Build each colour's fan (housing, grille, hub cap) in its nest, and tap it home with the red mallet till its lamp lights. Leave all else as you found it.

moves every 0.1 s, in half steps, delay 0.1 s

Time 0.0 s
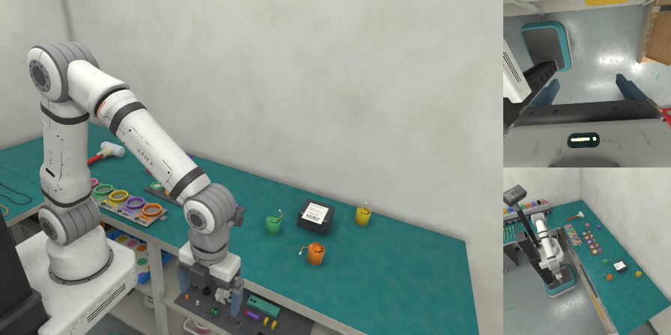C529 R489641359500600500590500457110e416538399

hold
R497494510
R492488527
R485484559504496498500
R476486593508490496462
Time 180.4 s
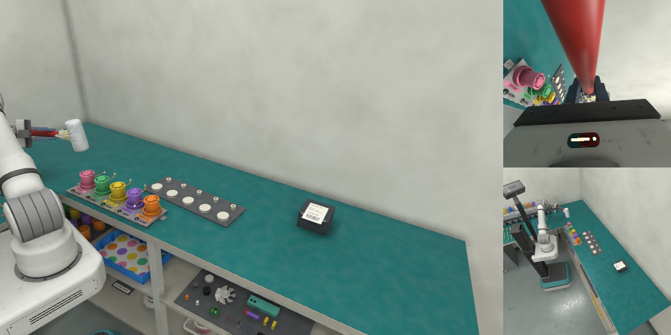C529 R304652556583521551501407537025e308583473

R485330509491498460500
R481298508491498463500
R496430499498500486500
R511632496506500522500
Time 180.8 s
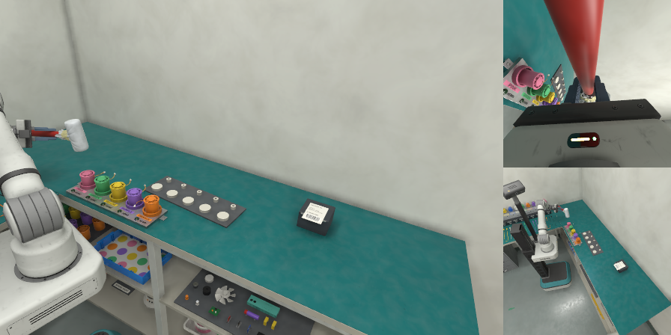C529 R304642555584516551495408539025e309580472

R520726487510502543500
R508562493501500508500
R485330509489498461500
R483298509491498463500
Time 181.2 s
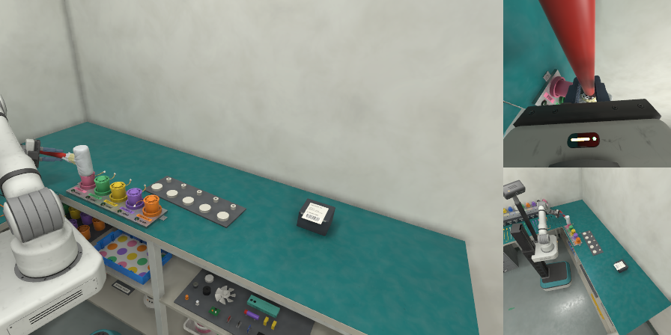C529 R305660555582524552505407536025e308582473

R496432499498500486500
R511634496506500522500
R521726486511502541500
R509562492501500508500
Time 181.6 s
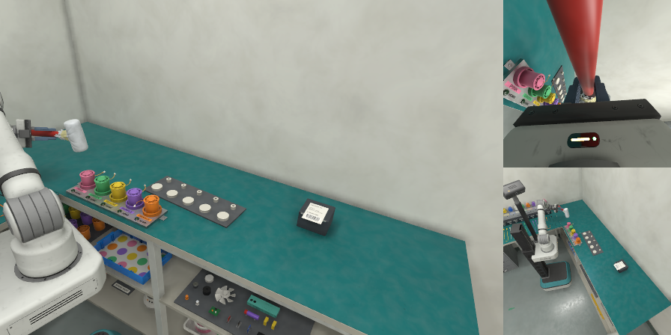C529 R304652556582522552501407537025e308582473

R485330509489496461500
R480296510491498463500
R496430499498500486500
R511634496506500522500
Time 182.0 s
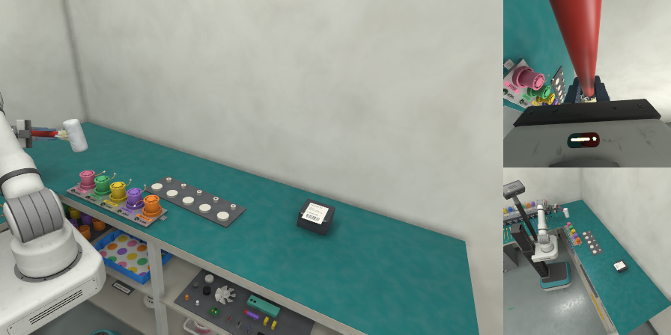C529 R304642555583517553495408538025e309579471

R523728487510502543500
R508562493501500508500
R484330511489498461500
R483296509489498461500
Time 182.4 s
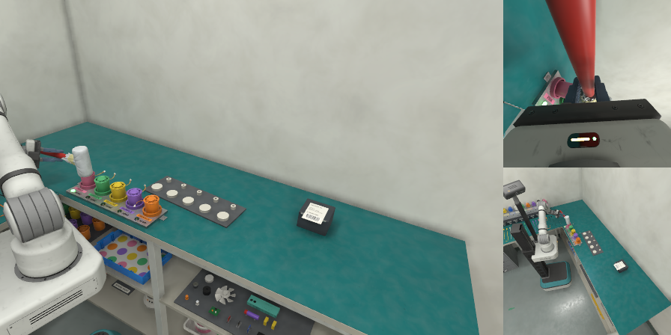C529 R306667555580527554508407535025e307586475

R494408501496500482500
hold
hold
R524512488502504501500
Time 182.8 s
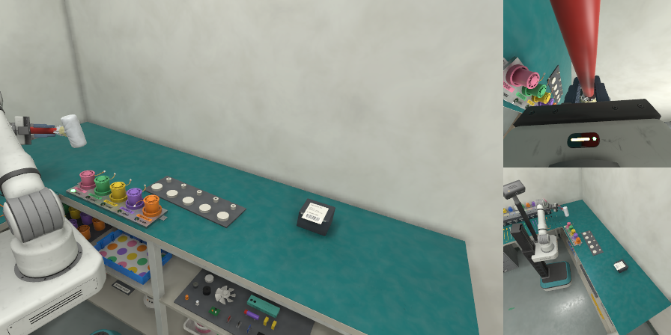C529 R303642556583517553494408539025e310578471

R546536483501508506500
R567556479503512510500
R576562473504514511500
R578566472505516514500
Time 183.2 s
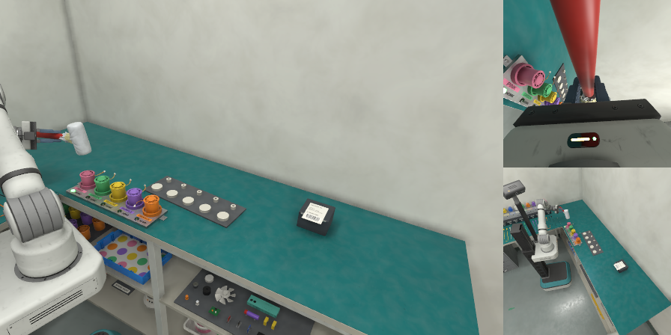C529 R313650553585522549503407536025e313577473

R568562474503514512500
R549550482501510506500
R530536488
R514520495
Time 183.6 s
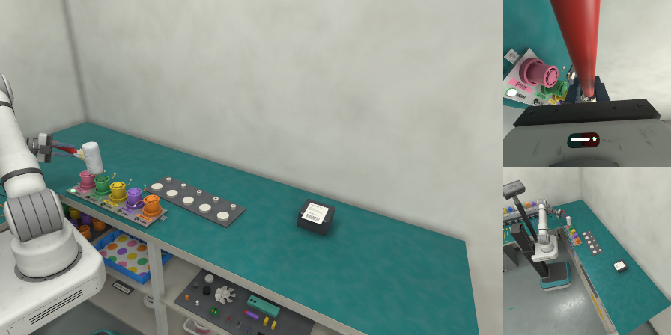C529 R325661549586528542514407533025e316576475

hold
hold
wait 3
R501496498
hold
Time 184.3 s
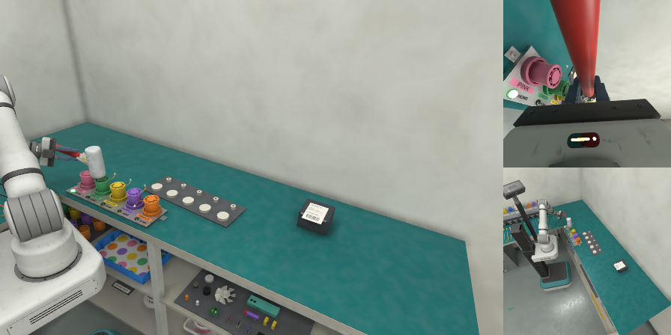C529 R327664548586528542514407533025e316577476

hold
hold
R500504500500496500500
R500510500500492503500
R501514498502490504500
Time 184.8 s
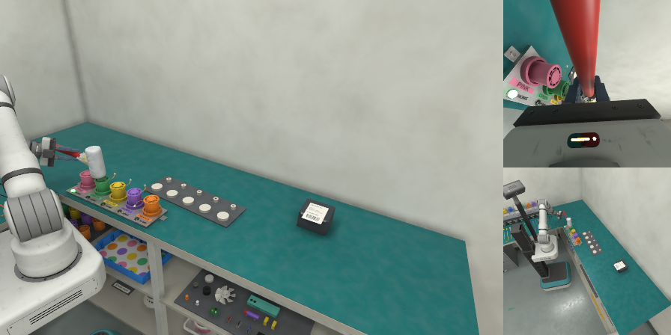C529 R327664548586528543514407533025e316577476

R501514498502490504500
R502514501500490503500
R502510501502492501500
R501508498
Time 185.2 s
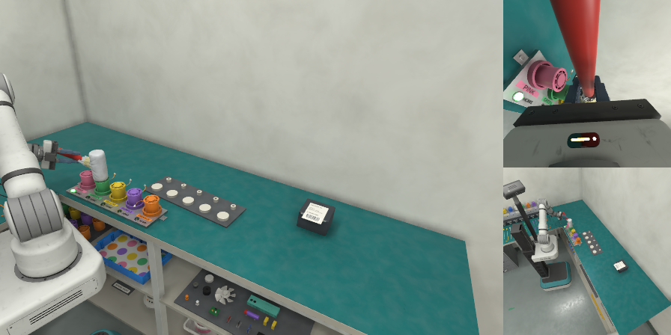C529 R327668548581531550516407533025e317575475

R500504500500498503500
hold
hold
hold
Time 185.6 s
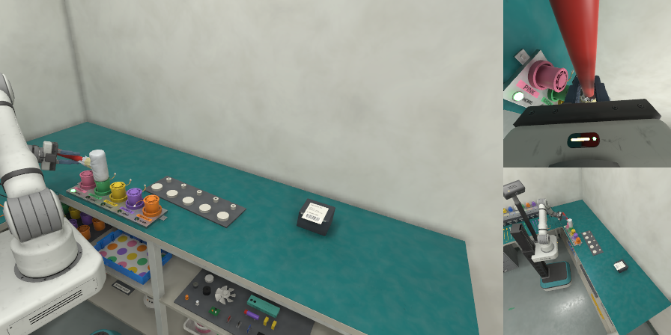C529 R327668548580531551515407534025e317576475

R496450489499502492500
R487396477495506481500
R482362468491508473500
R482372471490508474500
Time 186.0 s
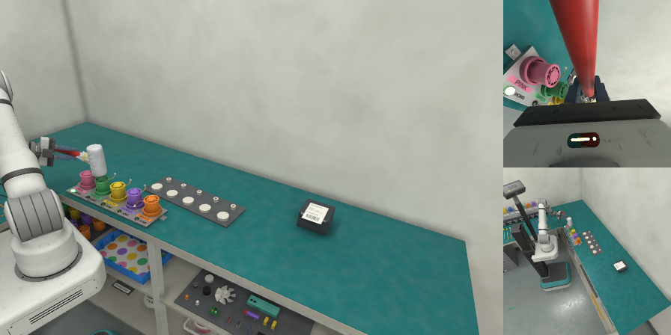C529 R325655545584526548509407535025e318569469

R489420484493506482500
R501490498501500496500
R527634531510492523500
R542720550515486539500
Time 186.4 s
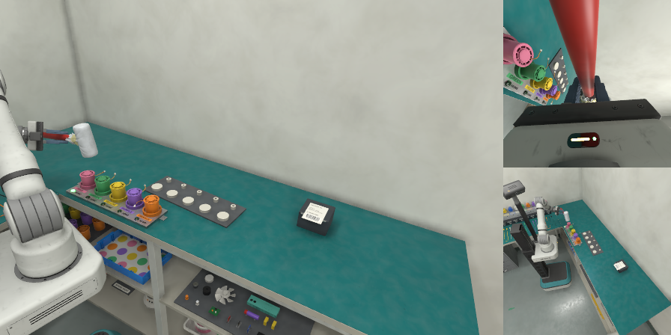C529 R324645543586522546504407537025e319569469

R515564514502498507500
R471338462487510465500
R461302449486512466500
R489434481494504488500
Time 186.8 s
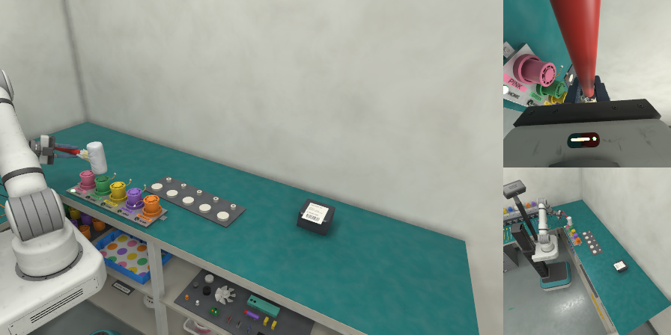C529 R324645543586521546503407537025e319566467

R526632538508492522500
R542722553516486538500
R513560510502496507500
R470338464487510465500
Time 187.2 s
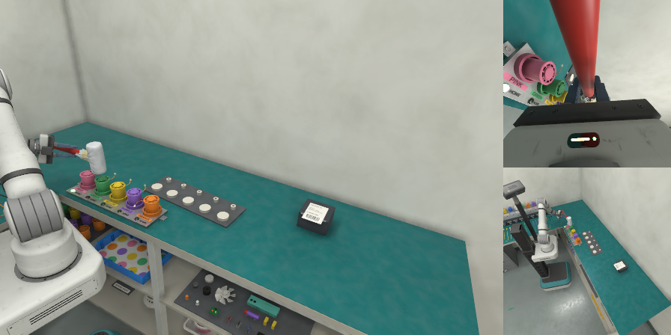C529 R328666548580531551515407532025e318574474

R462306451487514467500
R489434479496504489500
R525630537510492523500
R544720551517488541500
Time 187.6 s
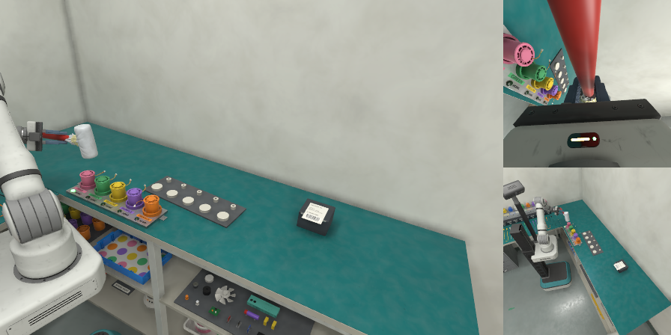C529 R323643542587522545503407538025e319566466

R514562511502498507500
R470338464485510463500
R461304452486510466500
R489434479494504488500
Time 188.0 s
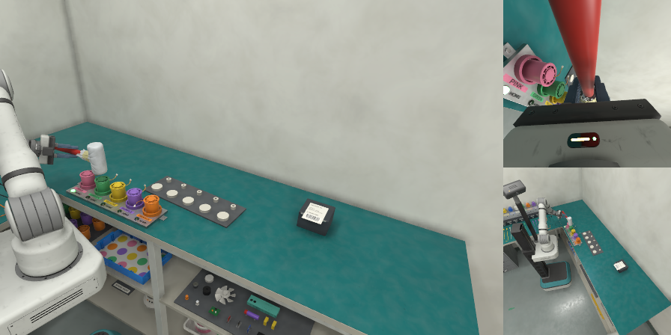C529 R325653546585525547507407536025e318569470

R526630535510492520500
R542722553516486538500
R514562511502496507500
R471338462487510465500
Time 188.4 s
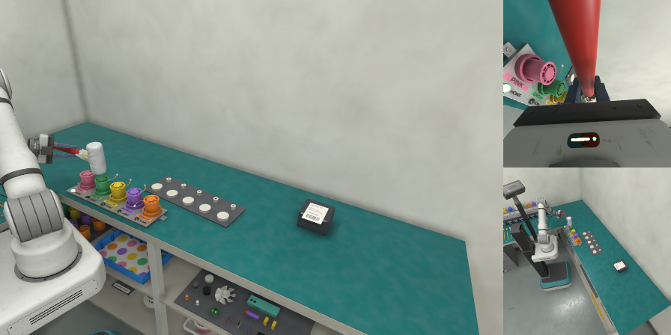C529 R328666548580531551516407532025e318573474

R461306452487512465500
R487434480495504486500
R525630537508492522500
R542722553515488539500
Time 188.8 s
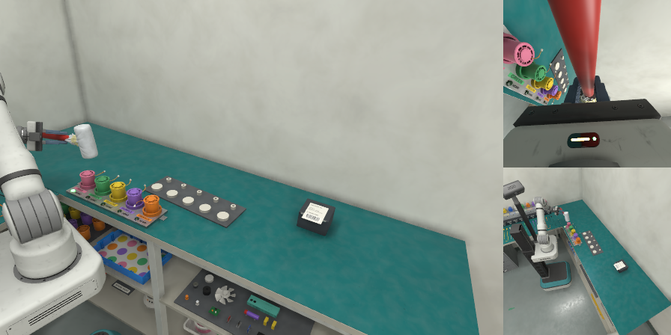C529 R324646543586523546505407537025e319568469

R514562511502498507500
R470338464487510465500
R462304451487510465500
R489434479495504486500
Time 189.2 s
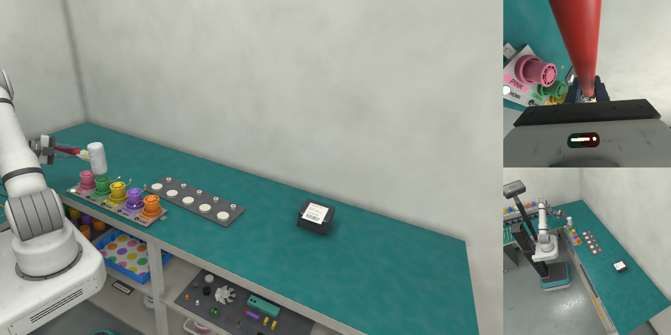C529 R325653546584525547508407536025e318569470

R525632537508492522500
R542722553515488539500
R515560509502496507500
R472350461487510465500
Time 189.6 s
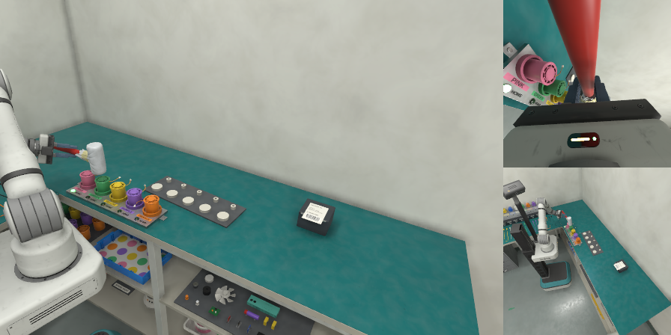C529 R328666548580532551517407532025e318573474

R471382437487512465500
R502548448
R515608481
R509548492
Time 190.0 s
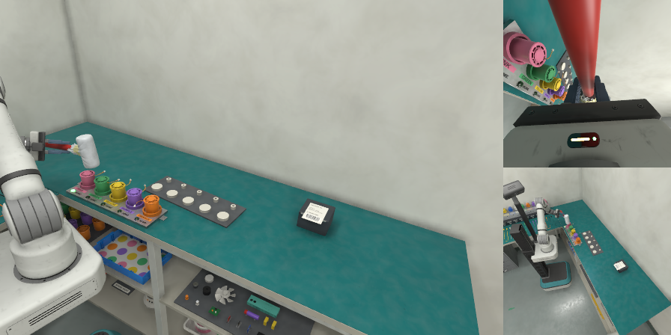C529 R325656539587521545503407538025e315572470

hold
hold
hold
R500496497498500496500
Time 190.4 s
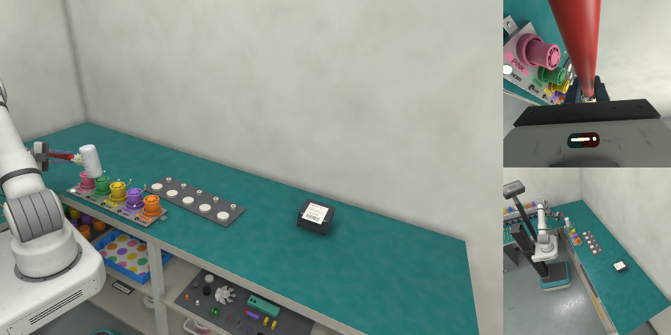C529 R326662538587521545503408538025e314575471

R498476503
R492440514499500494500
R490410520499500494500
R488398521
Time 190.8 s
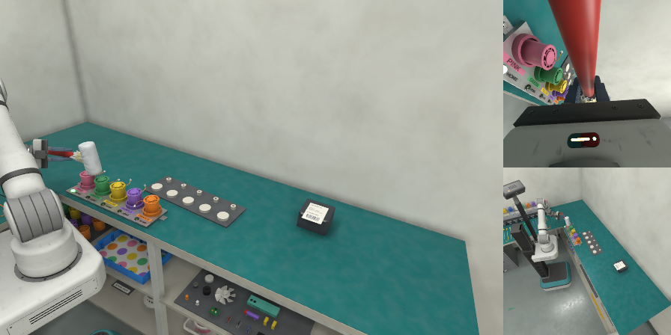C529 R326657540587520545502408538025e315572470

R492420517
R495458509500502497500
R512564517504498511500
R535708543515488537500
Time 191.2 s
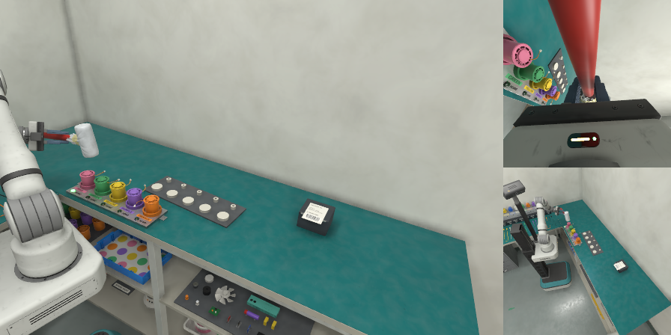C529 R324642543587520544501408538025e319566467

R531666532512490527500
R491434485493504482500
R463336433485512461500
R477466406489508471500
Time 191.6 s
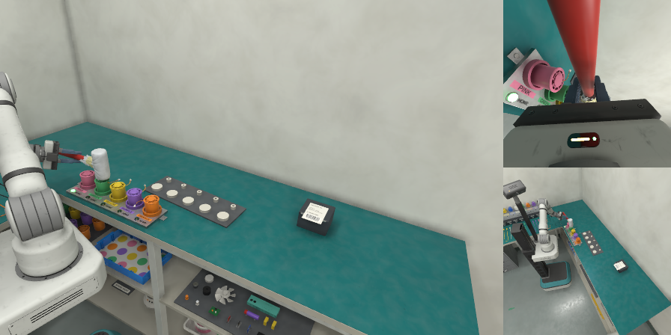C529 R326652546585524548506407535026e318568468

R497596429
R504578465498500496500
R503516482
hold
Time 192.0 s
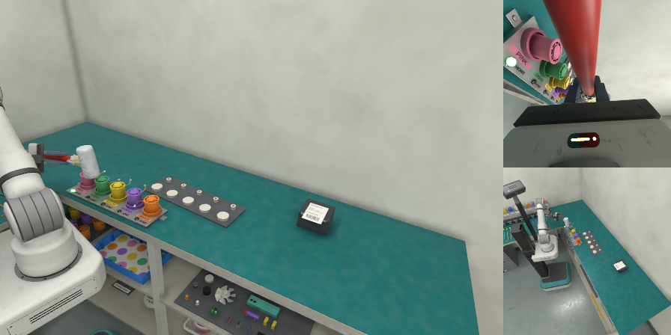C529 R325661533587520545501407538025e312574469

R499502502498500496500
R502478514499502494500
R505436536498502493500
R506406555498504493500
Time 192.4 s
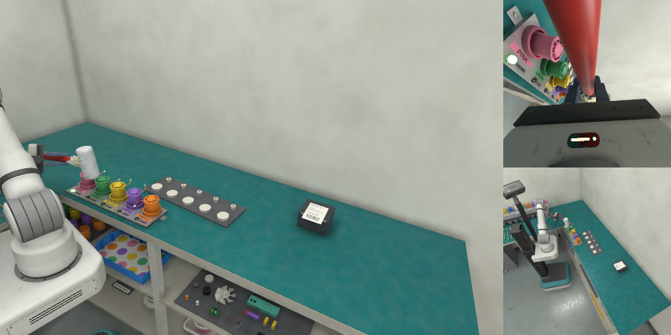C529 R325659535588519544501408538025e314572469

R504396561499504494500
R503418548499504494500
R502458524
R511566511506498512500
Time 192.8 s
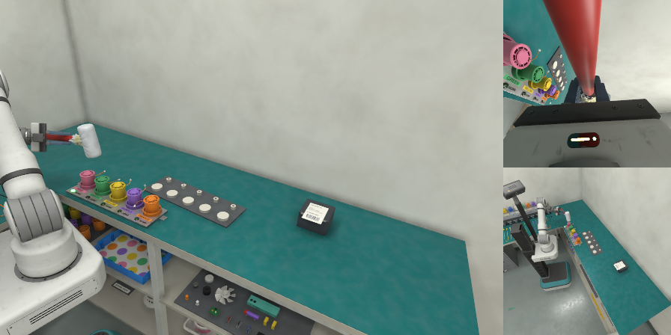C529 R326641546590518541500408540025e319568469

R526712515516494538500
R523670510
R494432495492502481500
R483330464483504459500
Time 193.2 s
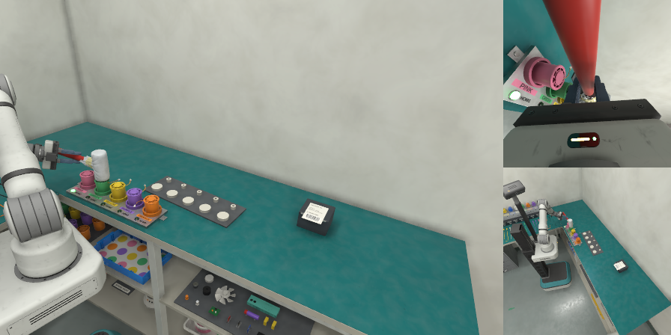C529 R329669548584529545515407532025e317577476

R511462433489504471500
R531596443
R523580470
hold
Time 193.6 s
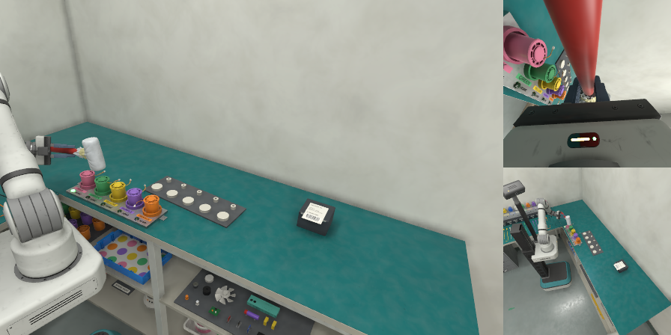C529 R330659539589518542500408539025e316573472

hold
hold
hold
R491460515
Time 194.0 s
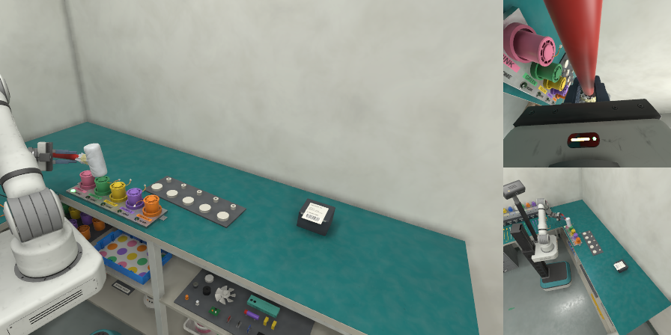C529 R331661538589518542500408539025e315574472

R478422531
R472398539
R476406534
R484438523
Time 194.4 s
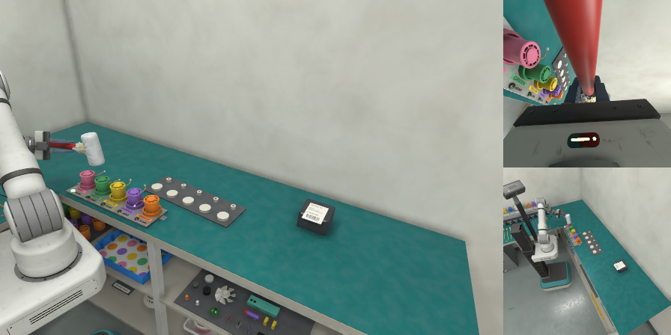C529 R327649543589518542500408539025e318570470

R497500510502500501500
R519640512510498523500
R531728516517496541500
R512566504502498507500
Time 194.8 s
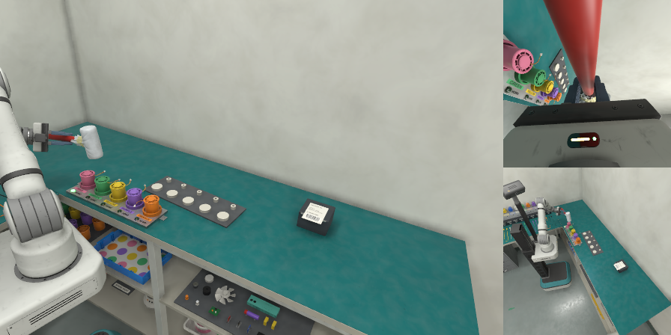C529 R326651546587523543507407536025e318571472

R478330486485502463500
R470296480487504465500
R492430491495502486500
R518636516508496522500
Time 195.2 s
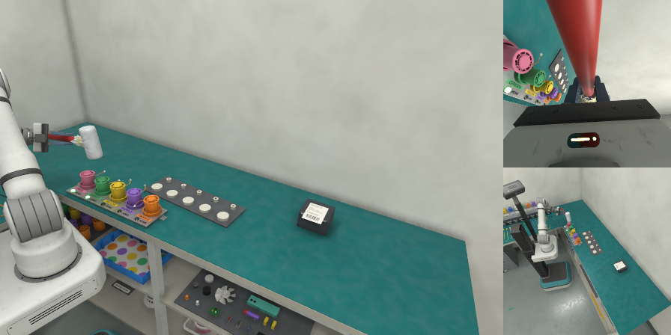C529 R325642545589518542501408538025e319568469

R531728516517496541500
R511562499502500507500
R483344482484504462500
R495376451484504465500
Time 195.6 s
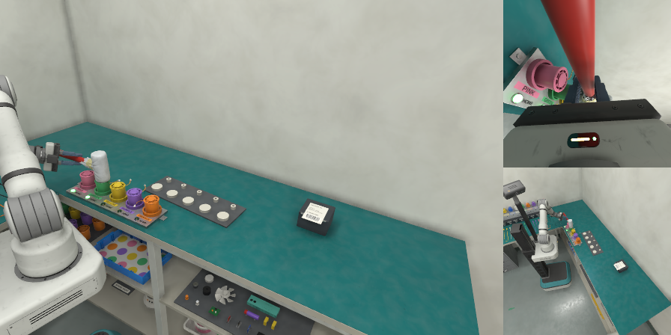C529 R328660548586525544509407535025e318572472

R527544432493502482500
R530604458
R515546481
hold
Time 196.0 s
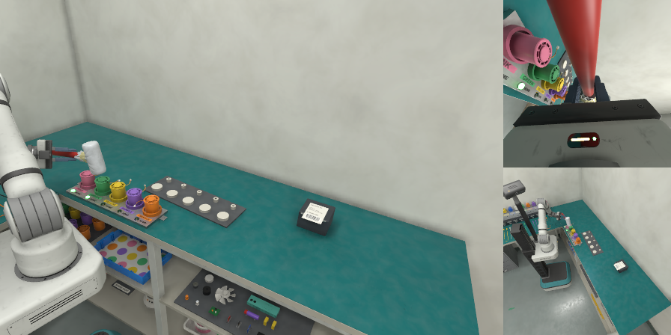C529 R331661538589517542500408539025e315574473

hold
hold
hold
R530498500504502505500
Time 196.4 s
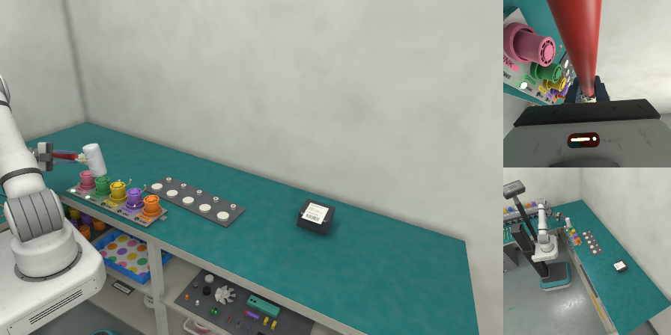C529 R331661537589518542500408539025e315574473

R559502505506502515500
R578504507507502521500
R574506506508504519500
R555512504504504511500
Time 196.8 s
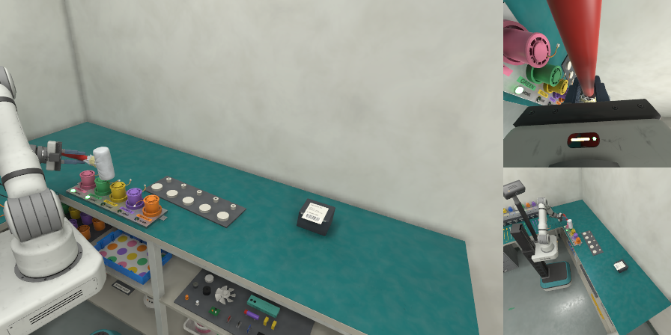C529 R341662539587525542510407535025e322569473

R538520504502502504500
R518526499502500501500
R508528496502500501500
R502518497
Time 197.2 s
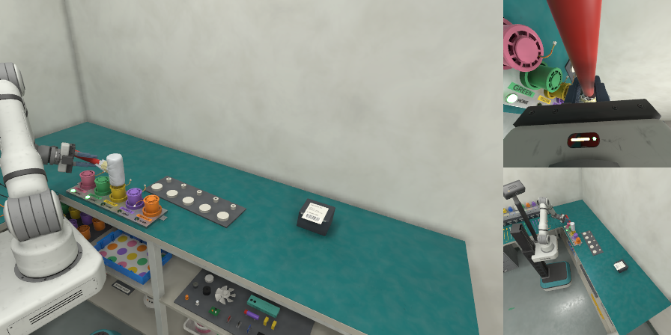C529 R350666539585531542518407532025e327568475

hold
hold
hold
R490448490496502492500
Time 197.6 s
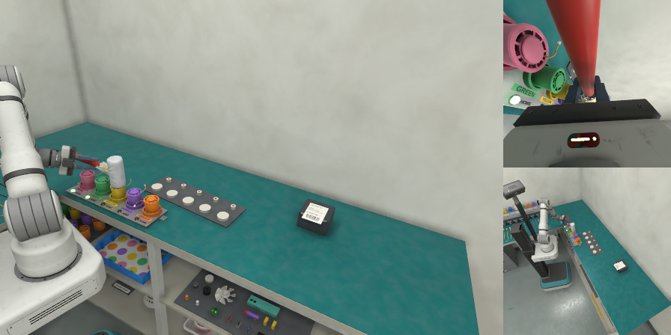C529 R350668539586530542517407532025e326570476

R479394478492502484500
R469358471490502477500
R471370472488502476500
R481418485492502484500
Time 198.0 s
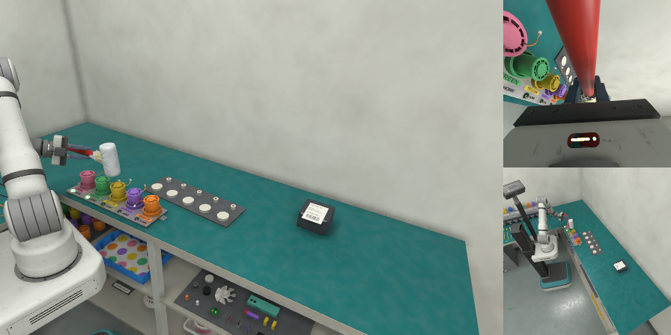C529 R345648535589523539507407537025e328559465

R497490500500500497500
R528632529513492523500
R546722545519488537500
R516564512502496507500
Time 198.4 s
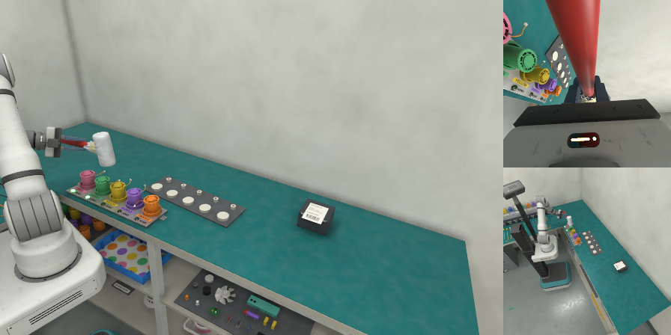C529 R347658537586528543514407533025e327566473

R469338466484510465500
R457302454484510465500
R486436482494504488500
R527630536510492520500
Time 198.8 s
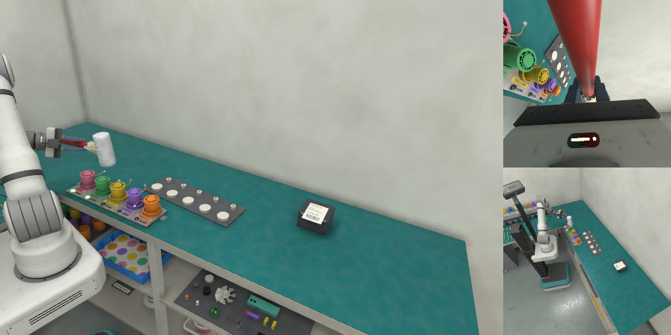C529 R344642533590520539505408538025e328558464

R547722547519488537500
R514560508504498508500
R467338467484510465500
R457304454484510465500
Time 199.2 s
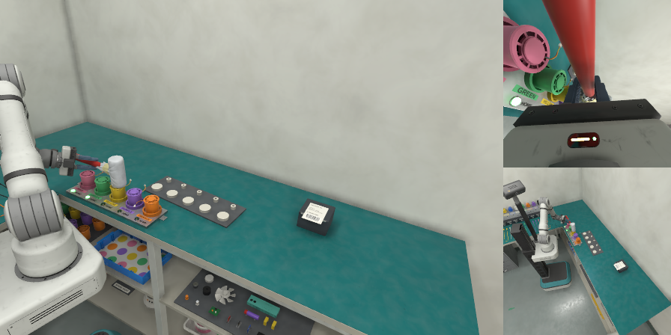C529 R349666539585529544515407532026e326567474

R487436480494504488500
R526630535511492521500
R546722548519488537500
R514562508502498507500
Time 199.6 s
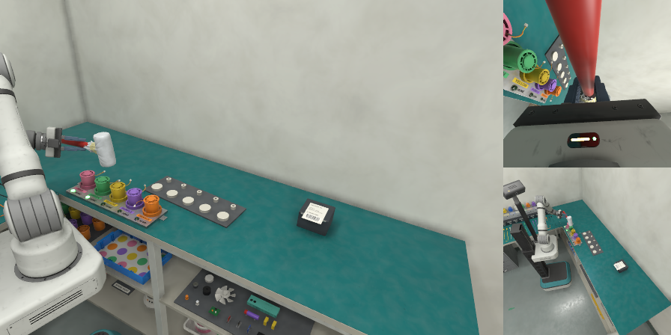C529 R347658538586528543514407533025e327567473

R469338466481510465500
R459304455484510465500
R487434480495502486500
R526630535511492521500
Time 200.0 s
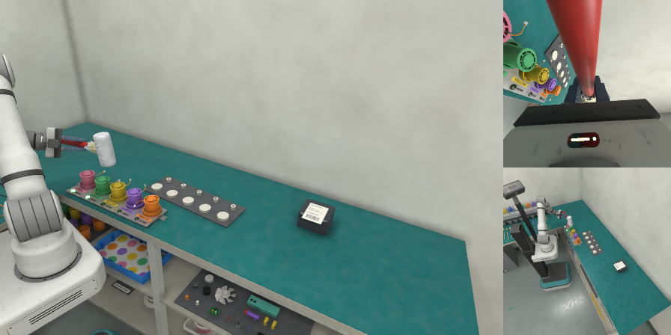C529 R344642533590520539505408538025e328559464

R546722548518488539500
R514562508502498507500
R469338466484510465500
R460304454484512465500
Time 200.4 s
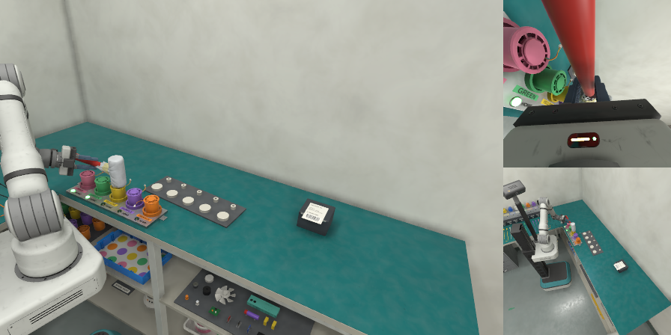C529 R349666539585529544515407533026e326567474

R487434480494504488500
R526630535510492520500
R546722548519488537500
R514562508505496506500
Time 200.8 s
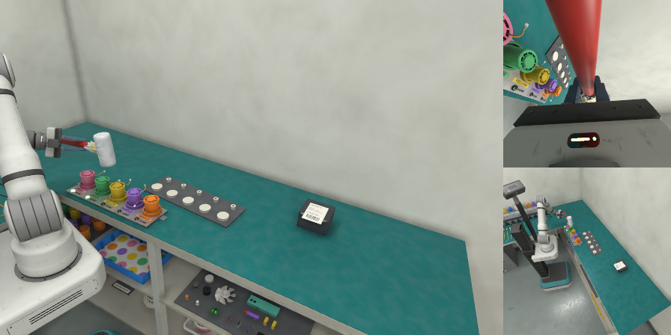C529 R347659538586528543514407533025e327567473

R467338467484508465500
R459304455484512465500
R487436480494504488500
R527632534511492521500
